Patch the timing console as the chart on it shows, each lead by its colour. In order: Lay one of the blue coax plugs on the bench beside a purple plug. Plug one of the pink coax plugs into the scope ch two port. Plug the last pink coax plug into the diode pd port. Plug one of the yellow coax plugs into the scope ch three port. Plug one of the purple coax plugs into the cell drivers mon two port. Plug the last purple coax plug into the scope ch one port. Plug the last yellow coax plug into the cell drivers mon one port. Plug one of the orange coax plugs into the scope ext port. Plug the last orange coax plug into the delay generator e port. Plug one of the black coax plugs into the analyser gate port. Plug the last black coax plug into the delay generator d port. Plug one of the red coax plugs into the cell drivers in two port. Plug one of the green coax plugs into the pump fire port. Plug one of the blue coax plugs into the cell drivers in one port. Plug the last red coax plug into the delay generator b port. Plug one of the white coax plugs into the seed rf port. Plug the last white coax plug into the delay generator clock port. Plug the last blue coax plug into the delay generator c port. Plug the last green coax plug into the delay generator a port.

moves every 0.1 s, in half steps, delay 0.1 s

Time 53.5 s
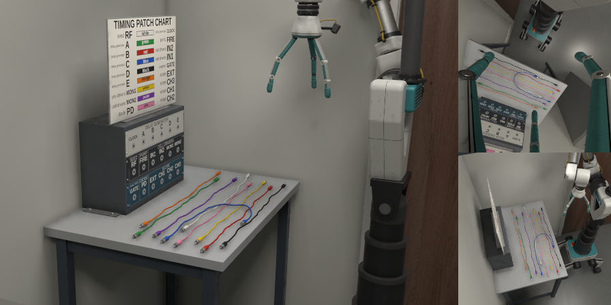C515 R555561658500600500457500410175t500404700i583548700m417548700e610477727

R501498497
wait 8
R502502496
R502518496t500506500i495497500m505497500
R502534496t500512500i490494500m510494500
R501532497t500512500i490494500m510494500
R501518497t500511500i491495500m509495500
Rt500511500i490495500m510495500
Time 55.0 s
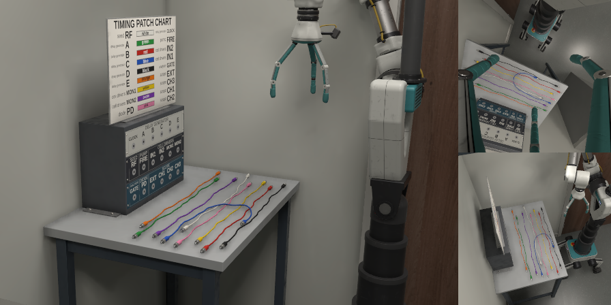C515 R555566658500600500457500410156t500416700i573542700m427542700e609478727

R502500496t500511500i491495500m509495500
Rt500511500i491495500m509495500
Rt500511500i491494500m509494500
Rt500511500i491494500m509494500
Rt500511500i490494500m510494500
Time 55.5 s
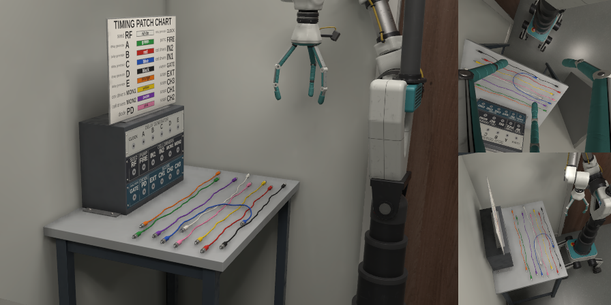C515 R555566658500600500457500410121t500434700i559534700m441534700e608478727

R503498493t500511500i490495500m510495500
Rt500511500i490495500m510495500
Rt500512500i490494500m510494500
R501498495t500512491i490494497m510494497
Rt500512480i490494487m510494487
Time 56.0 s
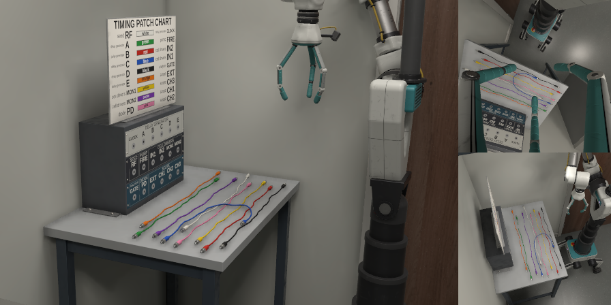C515 R555566657500600500457500410085t500453700i543525700m457525700e608478727

Rt500512470i490494477m510494477
Rt500511479i490494473m510494473
R501498497t500511490i491495482m509495482
Rt500510498i492495492m508495492
Rt500506499i493496498m507496498
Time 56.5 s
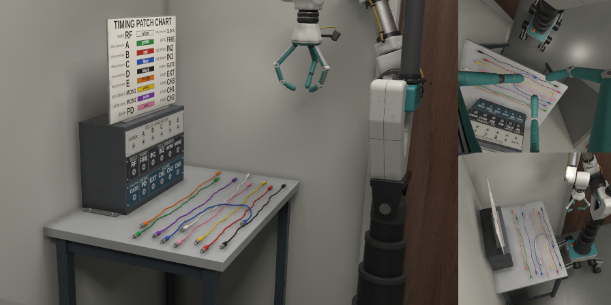C515 R555566657500600500457500410041t500474668i524514669m476514669e608478727

Rt500504499 B500504499
Ri499499499m501499499 B500513498
Rt500505498i496498498m504498498 B501526495
Rt500501500i499500500m501500500 B502538493
Rt500502499i496498499m504498499 B502548492
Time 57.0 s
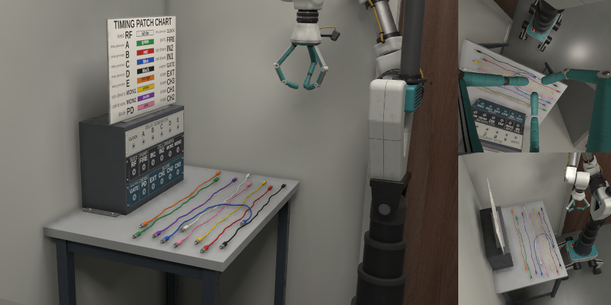C515 R554566655500600499457499410025t500482667i517510667m483510667e606478722

Rt500498501i500500501m500500501 B502556491
B502562489
B503566487
B503568487
B503569488
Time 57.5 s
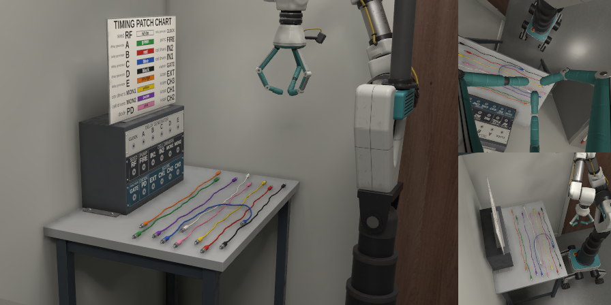C515 R539566629500600500453500412023t500482667i515509667m485509667e594477695

B503567488
B503563488
B503557489
B502550491
B502541493
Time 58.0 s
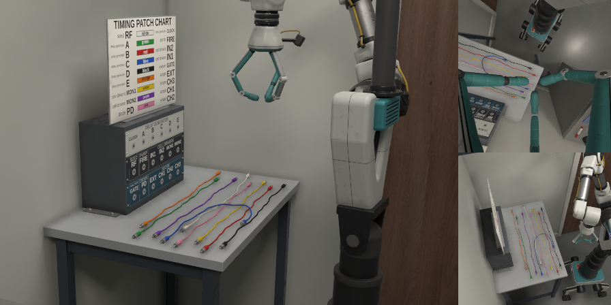C515 R522566603500600500450500414023t500482667i515509667m485509667e582478668

B501531495
B501519497
hold
hold
hold
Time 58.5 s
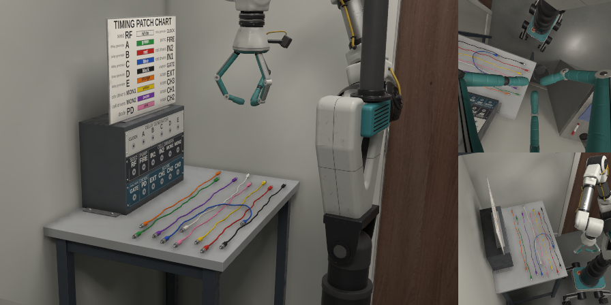C515 R514566591501600500448500414023t500482667i515509667m485509667e577478658

hold
hold
hold
hold
hold
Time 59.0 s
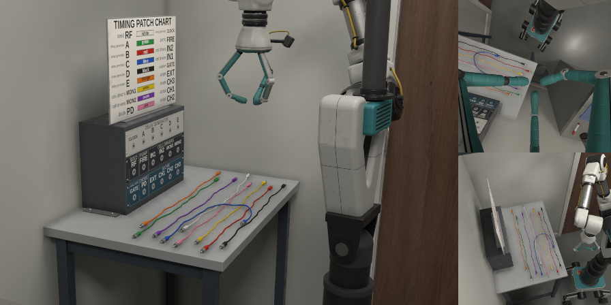C515 R516566594500600499448500414023t500482667i515509667m485509667e576478657

hold
hold
hold
E491498
E472492
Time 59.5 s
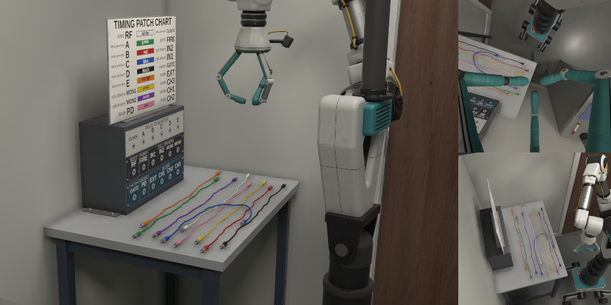C515 R515566593500600500448500414023t500482667i515509667m485509667e576478657

E453487
E449486
hold
hold
hold
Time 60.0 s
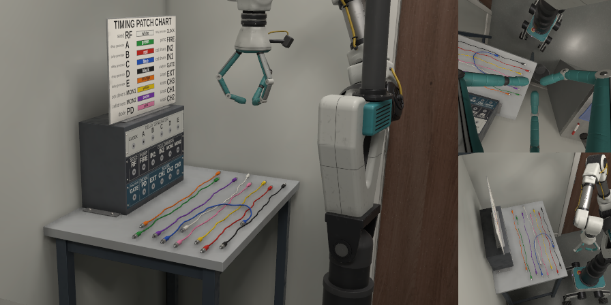C515 R515566593500600500448500414023t500482667i515509667m485509667e576478657

hold
hold
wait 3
R500500494500498500500
R499500492496496499500
R498502487492494501500e499506513
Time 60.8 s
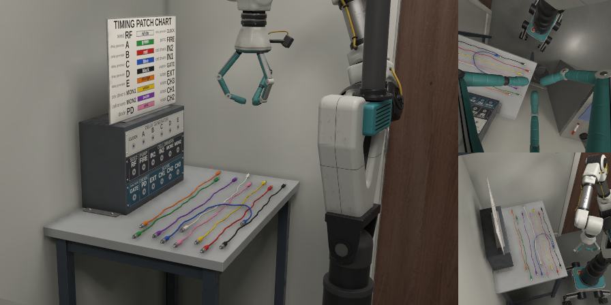C515 R515566593500600499449500414023t500482667i515509667m485509667e576478657

R496504483486490501500e500508518
R496506478482486500500e502510523
R495506472476482500500e498516530
R491504468472478502500e497520537
R486504467466476505500e497524543
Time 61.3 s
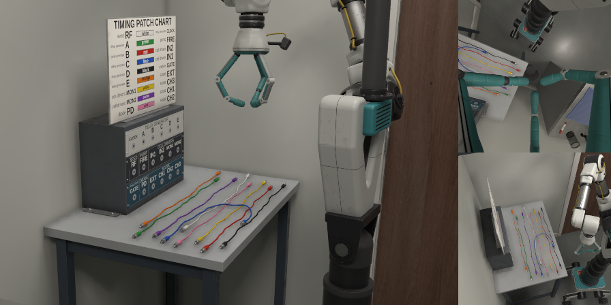C515 R515568588501599487457489411023t500482667i515509667m485509667e575480660

R483502464462474507500e498528548
R479500460458474511500e497532553
R473494461454474516500e497538558
R466492463453474520500e497542561
R459488467451478526500e500546564
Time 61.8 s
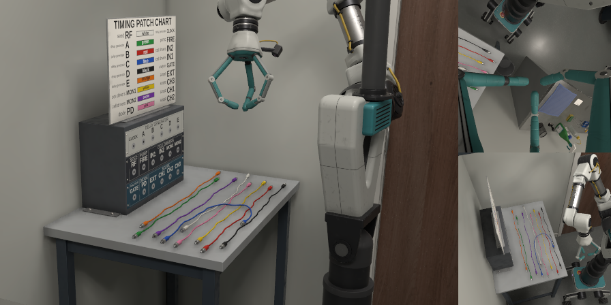C515 R510567579499592460476461411023t500482667i515509667m485509667e574485669

R451484474450480530500e502550565
R444482483451486535500e503556569
R433482495453490539500e505562571
R423484510456498544500e508566570
R414492526461504548500e512570571
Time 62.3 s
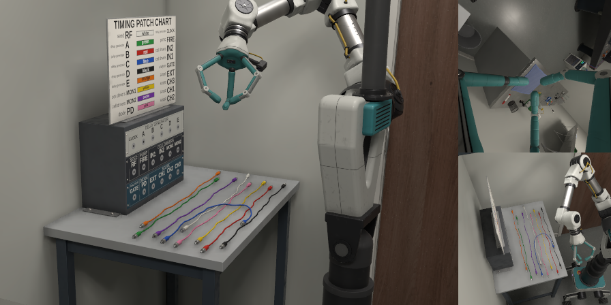C515 R498563574487570430499429429023t500482667i515509667m485509667e574495682

R408500545469512550500e515574571
R407516565478520550500e519578570
R405532584486528546500e524580566
R404552607494538543500e529586565
R403572633499552531500e536590563
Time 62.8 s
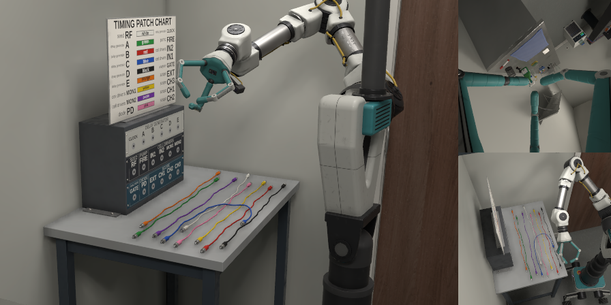C515 R476563586458546422519420443023t500482667i515509667m485509667e576510695

R406580651499568510500
R413572663491586486500
R425550665480596472500e534564535
R437528673481598473500e533550526
R455516676504582483500e533540520
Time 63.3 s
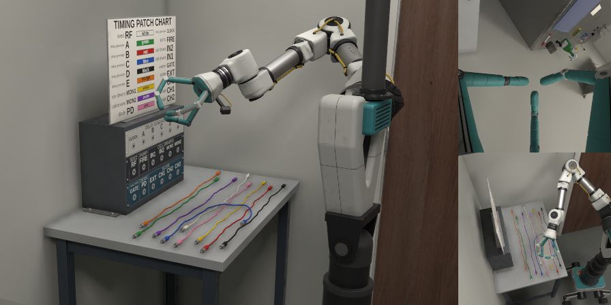C515 R455577621424543452487417446023t500482667i515509667m485509667e582526706

R473510668535554491500e531532516
R490508645556526493500e528528514
R504508623563508491500e525524511
R514512605566498488500e523520510
R522516596563492483500e522518508
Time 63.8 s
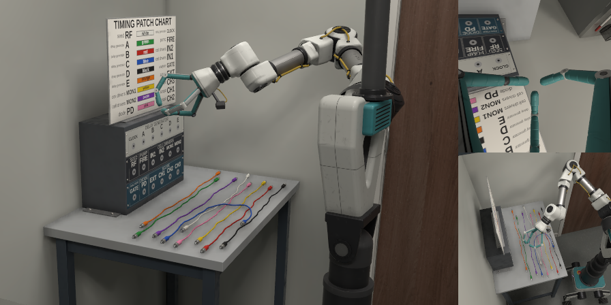C515 R451582656418556490464435433023t500482667i515509667m485509667e588533709

R532518589561486479500e523516507
R537522583556484475500e523516507
R543524575552482474500e522518506
R547524565548478470500e523516507
R551524557543476469500e522516506
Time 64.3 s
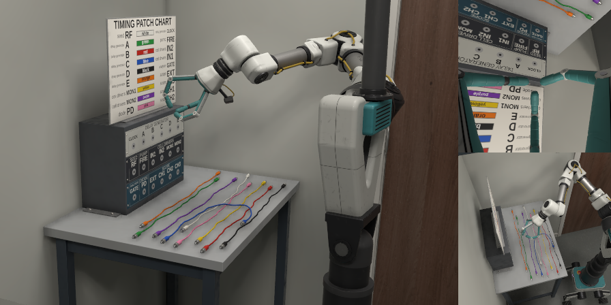C515 R458588676428569508466474410023t500482667i515509667m485509667e592536711

R552522550539474468500e522514506
R553522543536474468500e517514504
R552520538530472468500e516512503
R550518531526472470500e517514504
R550516525522472472500e514510502
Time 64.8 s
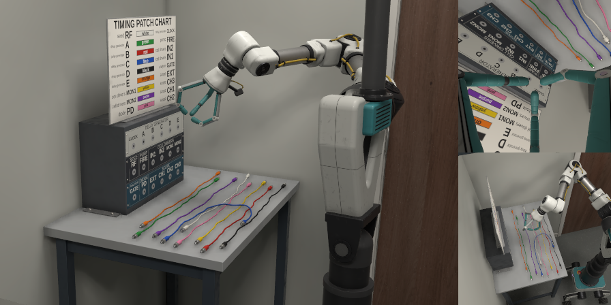C515 R470593687443581515482505402023t500482667i515509667m485509667e596539712

R547514519520474475500e516512503
R544512517518476476500e514508502
R538510514514478478500e513510503
R533508510511480481500
R529506507509482484500
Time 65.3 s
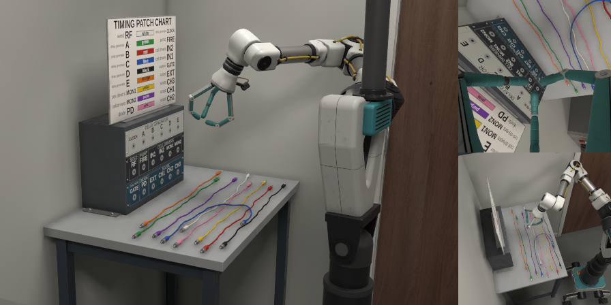C515 R480597692455588516502519402023t500482667i515509667m485509667e598541712

R524504503506486487500
R520502501505490491500
R513500501502494494500
hold
hold
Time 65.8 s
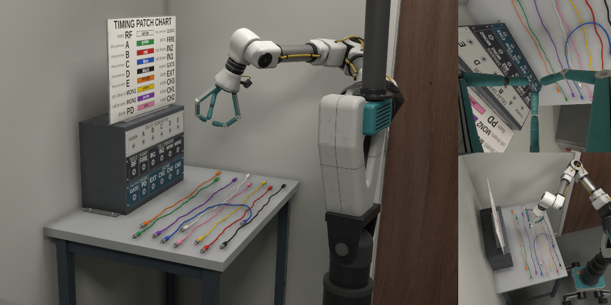C515 R485599693460590516512522403023t500482667i515509667m485509667e599541712

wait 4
R501496496
hold
hold
hold
R510516485498520496500
R521534473497542492500
R529550461494560489500
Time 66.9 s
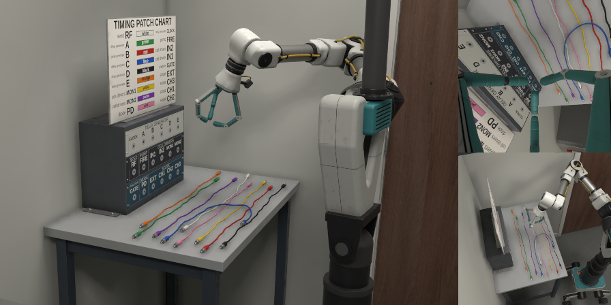C515 R486600692462591517508521403023t500482667i515509667m485509667e599541712

R531552458494564489500
R533554459492566491500
R534554461492566491500
R533554459489566491500
R533554459488566492500
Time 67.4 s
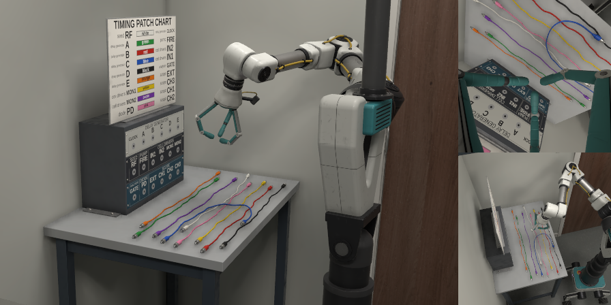C515 R494612685479594526464517408023t500482667i515509667m485509667e589540712

R533554459487566494500e469504496
R534556461488566495500
R534554461488566495500
R534554461487566497500
R536554462486566498500
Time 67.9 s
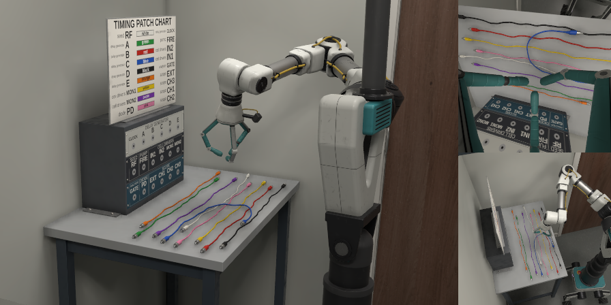C515 R502624677495597523426512434023t500482667i515509667m485509667e581541711

R536554462486566501500
R536556462486566501500e508524507
R534556461487566502500
R534556461486566504500
R535554459488566505500
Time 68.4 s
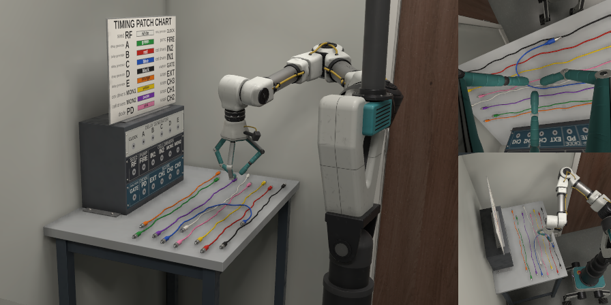C515 R509636669504599513404507475023t500482667i515509667m485509667e579546711

R537554461486566507500
R537554463488566508500
R536556462489566509500
R534552464489562509500
R525536471493544508500
